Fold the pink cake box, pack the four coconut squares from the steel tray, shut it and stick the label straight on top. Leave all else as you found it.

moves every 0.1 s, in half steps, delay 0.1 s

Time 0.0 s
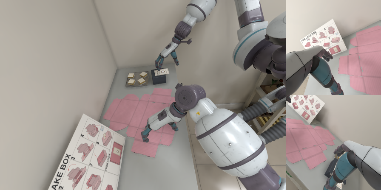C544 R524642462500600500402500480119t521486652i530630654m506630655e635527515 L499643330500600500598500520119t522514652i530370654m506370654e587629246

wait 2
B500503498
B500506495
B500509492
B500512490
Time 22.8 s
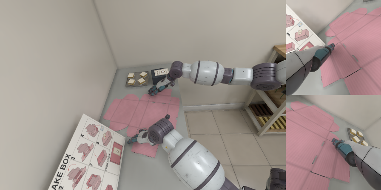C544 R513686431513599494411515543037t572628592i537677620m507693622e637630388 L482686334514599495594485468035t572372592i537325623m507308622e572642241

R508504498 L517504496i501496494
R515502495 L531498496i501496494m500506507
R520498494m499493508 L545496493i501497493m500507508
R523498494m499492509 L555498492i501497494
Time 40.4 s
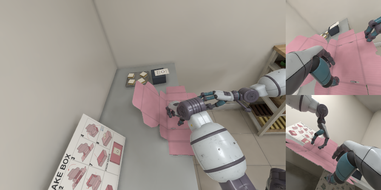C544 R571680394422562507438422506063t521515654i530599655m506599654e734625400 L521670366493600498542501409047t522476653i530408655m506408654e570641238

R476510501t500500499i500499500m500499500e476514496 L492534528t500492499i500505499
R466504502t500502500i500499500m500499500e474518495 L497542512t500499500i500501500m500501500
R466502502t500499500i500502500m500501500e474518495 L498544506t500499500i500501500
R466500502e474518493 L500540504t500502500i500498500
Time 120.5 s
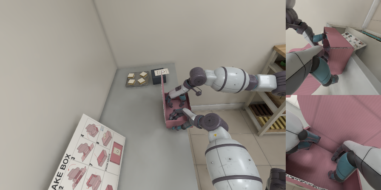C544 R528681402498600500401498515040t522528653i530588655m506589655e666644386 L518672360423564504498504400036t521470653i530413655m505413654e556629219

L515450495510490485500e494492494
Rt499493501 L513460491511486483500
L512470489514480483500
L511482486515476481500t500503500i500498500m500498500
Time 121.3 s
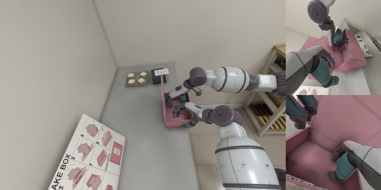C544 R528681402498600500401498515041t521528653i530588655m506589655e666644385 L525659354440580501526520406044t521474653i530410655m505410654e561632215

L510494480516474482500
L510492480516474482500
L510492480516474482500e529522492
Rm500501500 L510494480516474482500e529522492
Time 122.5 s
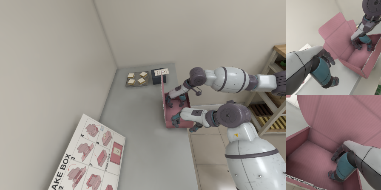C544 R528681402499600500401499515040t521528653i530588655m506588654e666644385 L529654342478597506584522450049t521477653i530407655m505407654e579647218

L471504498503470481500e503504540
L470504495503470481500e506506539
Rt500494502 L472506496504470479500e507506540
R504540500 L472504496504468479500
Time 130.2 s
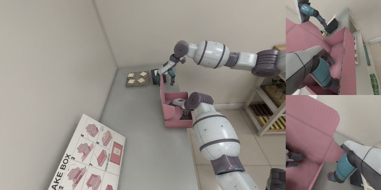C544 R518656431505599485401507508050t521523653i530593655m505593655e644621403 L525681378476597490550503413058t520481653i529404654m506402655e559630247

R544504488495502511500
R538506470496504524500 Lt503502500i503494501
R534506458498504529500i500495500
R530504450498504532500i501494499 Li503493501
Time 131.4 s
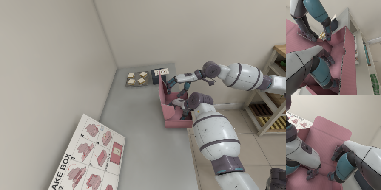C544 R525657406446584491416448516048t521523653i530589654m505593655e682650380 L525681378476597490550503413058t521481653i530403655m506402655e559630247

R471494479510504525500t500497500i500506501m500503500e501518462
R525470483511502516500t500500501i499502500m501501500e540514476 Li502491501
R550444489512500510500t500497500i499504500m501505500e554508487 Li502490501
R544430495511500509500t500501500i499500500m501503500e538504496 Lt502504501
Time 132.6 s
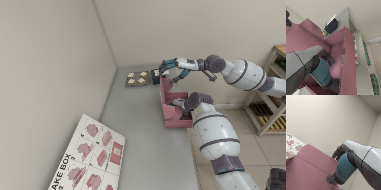C544 R516619404421561507440420506070t521513653i530603655m506604654e676651375 L525681378476597489550503413060t521482653i530401654m506402655e558630247

R429532507501500513500
R467558503502500523500
R498568503502500527500 Lt502505501
R513546506500500529500 L496534495496500500500
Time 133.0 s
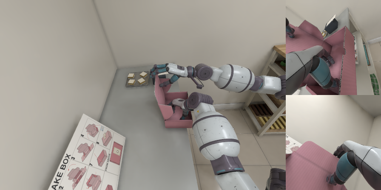C544 R502625404413549508451413504070t521513653i530603655m506603654e669647381 L525681378476597490550503413060t521482653i530401655m506402655e558630247

R515528507502500527500
R513528506502500527500i500499500 Lt502507500i501493500
R511526505502500527500t500504500i499495500m500499500
R512526503502500527500t500508500i499491500m500497500
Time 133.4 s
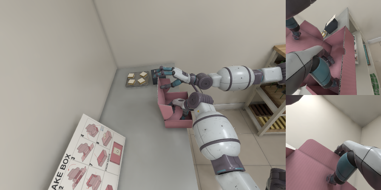C544 R506627405405530509470405503073t522514653i531612654m506604654e677637398 L525681378476597489550503413060t521481653i530401655m506402655e558630247

R512526503502498527500t500511499i499487500m500496499 L496534495t502507500
R511528505502498527500i499488501m500496500 Li502494501
R512532503503500525500t500504500i499490501m500498500 Lt503508501
R512534503502500523500t500498500i499492501
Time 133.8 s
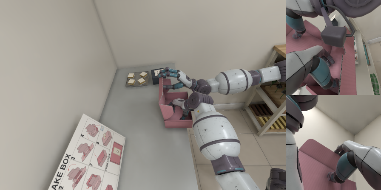C544 R509628404401513509487401501063t522522653i531611654m506602654e677635401 L525681378476597490549503413060t521481653i530401654m506402655e558630247

R516540501500500519500t500490500i499490500m499500500
R522548502500500514500t500490500m499502500 Li501495501
R522556502500500507500i499489500e503506492
R515556503501500503500i499490500
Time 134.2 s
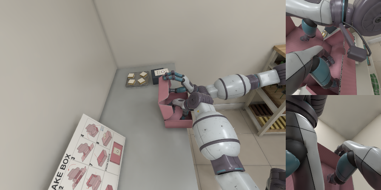C544 R515635404400497509503400499071t521515653i530608654m505604654e675637398 L525681378476597490550503413060t521482653i530401655m506402655e558630247

R511550502498500496500i499491500
R509550501496500483500i499492500
R506542502497500472500i500492501m501498500
R502534504497500465500 Li502494500
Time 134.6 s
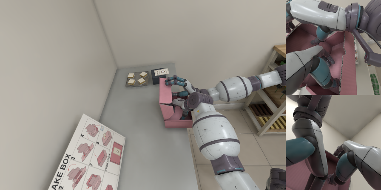C544 R517643404400500510500400500071t521513653i529604654m505605654e678638397 L525681379476597490549503413060t521482653i530402655m506402655e558630247

R518520502495500463500m501498500
R550492499496500469500m500498500
R579470499498500473500
R589458498497498475500e617482511 Lt502507500
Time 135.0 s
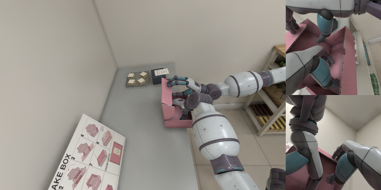C544 R525644404404526510474403502068t521513653i530600655m506603654e691636401 L525681379476597489550503413060t522483653i530402654m506402655e558630247

R572464496499498480500i500498499e592486502 Li501494501
R534484498i500500499e546494499
R504500500499500497500i500503500e511498502
R493506503i500505500e499498502
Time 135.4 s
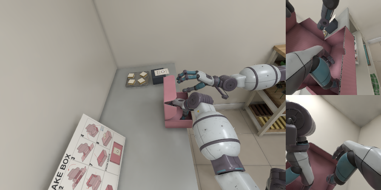C544 R538638402407537509463407503067t521513653i530598654m506603654e710634401 L525681378476596490550503413061t521483653i530401655m506402655e558630247

Ri500505500e499498502
hold
Lt502504501
R498504506499500497500 L497526493
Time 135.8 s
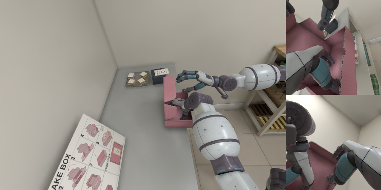C544 R538638403408537509463407503070t521513653i530603654m506603654e710634401 L525681379476597490549503413062t521484653i530402655m506402655e558630247

R502502516499500494500 L496510495
R505502522498500492500 L494500498496506502500t502504500
R508498524498500489500 L492500509496520509500t500502500i500497500
R509496523499500487500 L494502517496530514500t499491499i499507499m500503499
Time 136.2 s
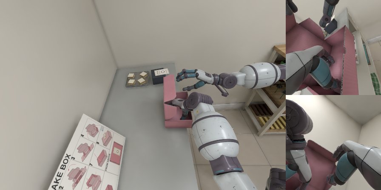C544 R539638406409541509459409504070t521513653i530603654m506603654e711633402 L523681378474596489546503411068t523487654i531397655m506402655e558630246

R510500521500500488500 L496504517496532514500t499479497i499516498m500506498e477474499
R510504521499500490500 L496508514496532514500t498500500i499500500m500499500
R509502523498500489500 L493508515497534515500t499504500i500497500m500497501
R509502523498500489500 L493510515497534515500
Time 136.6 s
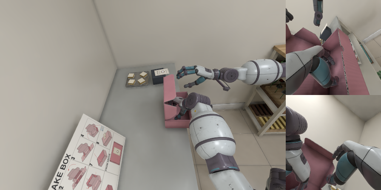C544 R540637410412548508453412504070t521513653i530603654m506603654e713634400 L522680382462592494526504403047t522474652i530408654m506405653e553625246

R510502521499500490500 L491508513497534515500
R510502521499500490500 L494508513497534512500
R509502523499500487500 L494508513497532512500
R511500524499500487500e489532457 L491508513497532515500
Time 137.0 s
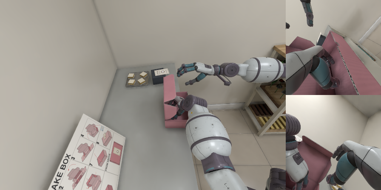C544 R543636416417555508445417505070t521513653i530603654m506603654e714637396 L519680386449586504497503400060t521482653i530402654m506402655e548620246

R512502522499502490500e493524467 L491508513497534515500
R512504522499502490500e499510487 L481506511498526511500
R515508524502500489500e506496506 L458508506498512503500
R517508525505498489500 L441508503
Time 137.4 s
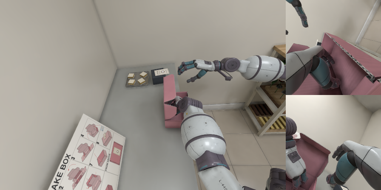C544 R546636421422562508438421505070t521513653i530603654m506603654e713641391 L515680390443581514476500403060t521482653i530402654m506402655e544613247

R519508526506498490500 L432506502
R518510524505498492500 L434506503500498500500
R518508524505498492500 L432506502500498500500e489472521
R518506524505498492500 L432506502e488470523
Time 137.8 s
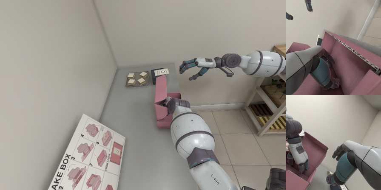C544 R550638426426566509433425501070t521513653i530603654m506603654e716637396 L501681391443581514476500403060t522482653i530402654m506402655e541608249

R518506524505498492500 L431506503498498499500i500499501e490472527
R518512524505498489500 L436508504498496499500e492478528
R517506525506500490500 L434506503
R517506525505500492500 L432506502i501501500
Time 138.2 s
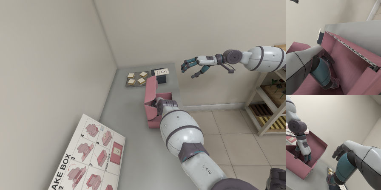C544 R554639431430570511429430497070t521513653i530603654m506603654e719631401 L489680391443581513477500403061t522482653i529401655m506402655e538602255

R518506524505498492500 L430508502
R516506522504498491500 L457496501500498500500
R513506520504498491500 L512472496m499500500
R512504515504498493500 L554446490
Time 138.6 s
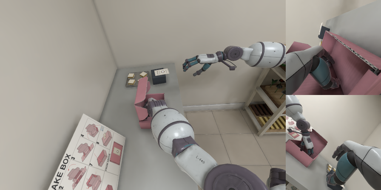C544 R558640436435575514424435494070t521513653i530603654m506603654e722626405 L476680391443581513478500402060t522483653i530402655m506402655e537597260

R515500514503498495500e506488509 L568432480
R515504514503500495500e506490506 L571436467
R512506515504500493500e506486509 L570440457
R511506516504498493500e507484512 L570446447499500497500
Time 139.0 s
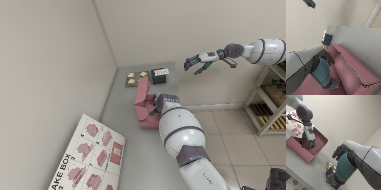C544 R561640440438577516422438491070t521513653i530603654m506603654e724623408 L491665386442581513479500402060t522483653i530402655m505402655e534597248

R512508518504498493500e507484512 L571458438499500494500
R514508516504500493500e507484512 L572470430498500492500t500499500
R512500515504500493500e507484512 L572474425499502490500t500495500i499503500m501502500
R512504515504500493500 L575486420499502490500t500499500i499501500m501501500e502494416
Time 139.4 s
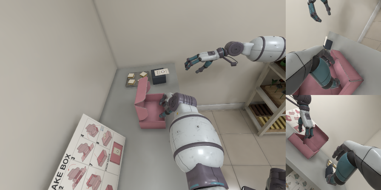C544 R564641444441579518419443488070t521513653i530603654m506603654e725619410 L506656373445583513478501402060t522482653i530402655m505402655e532596231

R512506515504498493500 L574492419500502488500t500497500i500502500m500502500e505496415
R512504515503498495500 L573490421500502488500t500490499i500507499m500504499e508496417
R514506516502500494500 L574492419500502488500t500498500i500503500m500503500e513496418
R514506516503500492500 L575492417500502488500t500496500i500504500m500502500e514494419
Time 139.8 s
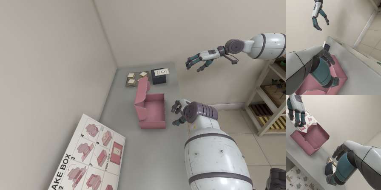C544 R566642446444581519417446486070t521513653i530603654m506603654e727615413 L520654357451586515477503403052t522478653i530405655m506404654e533595212

R511502516504498493500 L574488419500502488500t500503500i500499500m500501500
R512504515504498493500 L575492417499502487500t500502500m500501500
R512504518504500493500 L574490419499502487500
R510504514503500495500 L561492435499502490500
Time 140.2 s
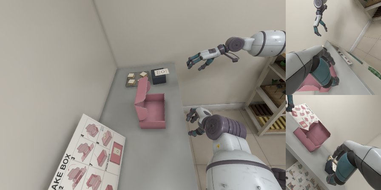C544 R569643450448583521414451484070t521513653i530603654m506603654e728612415 L538651338458589516475506403049t522477653i530407654m506407654e537594194

L532498466
hold
hold
hold
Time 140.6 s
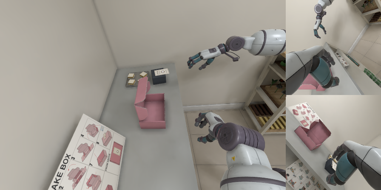C544 R570643451450584522414452483070t521513653i530603654m506603654e729611416 L544651331461591517475507403050t522477653i530407654m506407654e540593186

hold
hold
R501496498 L503498499
R503494499 L503496499
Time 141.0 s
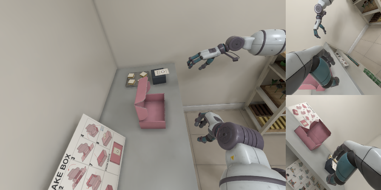C544 R570643451450584522414452483070t521513653i530603654m506603654e728611416 L544651331461591516475507403050t522477653i530407654m506407654e540593186

L503496499
hold
R500500500 L500500500
hold
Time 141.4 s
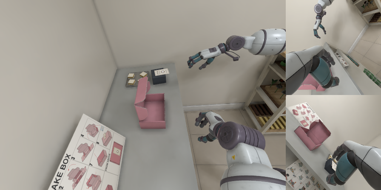C544 R571643451450584522414453483070t521513653i530603654m506603654e729610416 L545650331461591516475507403050t522477653i530407654m506407654e540593186

hold
Rt500499501i500502501m500499500
Rt500493501i498509501m500485494
Rt500484501i495515501m501460472
Rt500478499i493521498m502456450
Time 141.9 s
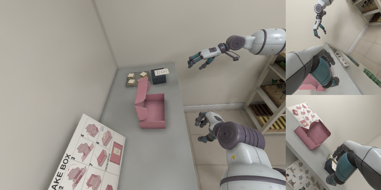C544 R570642451450584522414453483072t521509654i529609656m506593651e729610416 L544650331461591516475507403050t522477653i530407654m506407654e540593186

Rt500481498i494515498m502471449
Ri496509498
hold
Rm500500496
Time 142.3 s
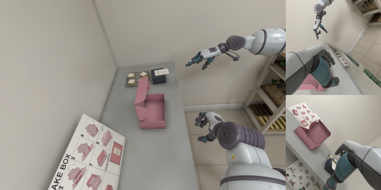C544 R571642451450584522414452483084t521487652i522628653m508555595e729610416 L545650331461591516475507403050t522477653i530407654m506407654e540593186

Ri500501500m500500498
hold
B501498502
B505494506
B509489511
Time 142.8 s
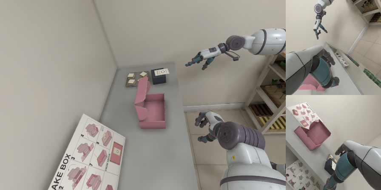C544 R570642451450584522414453483085t521487652i521628653m508555593e729610417 L544650331461591516475507403050t522477653i530407654m506407654e540593186

B513484515
B517479520
B521475525
B524471528
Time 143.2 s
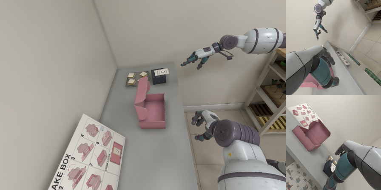C544 R563642454449584520414453480084t521487652i522628653m508554593e721610427 L541650333461591515479507403050t522477653i530407654m506407654e543593189

B526468531
B528466533
B529465535
B530465535
